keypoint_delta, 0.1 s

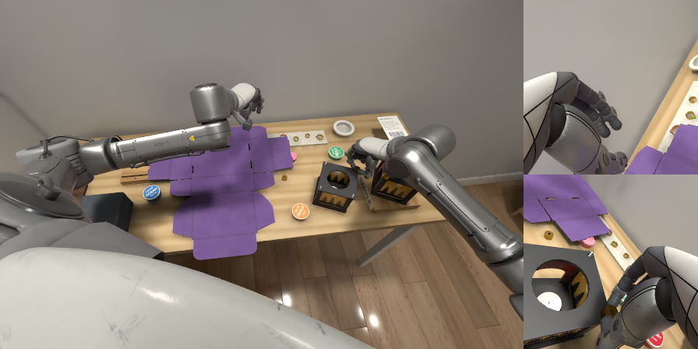R 289 607 424, 0 100 -1, -55 1 83, 4, tips 17 37 122, 19 65 123, 7 49 67, -11 46 60. L -29 519 570, 10 95 29, -46 31 -83, 27, tips 15 -29 134, 26 -72 136, 7 -72 135, -11 -44 71. Base. Head 24 56. Camera 1511, 0 83 56, 100 0 0

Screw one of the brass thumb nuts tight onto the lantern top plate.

R499501499489500504510500502t499511497i501490496m500500500r500500500 L500500500497502497502499504t500500500i500500500m500501500r500500500 B500500500 E499500
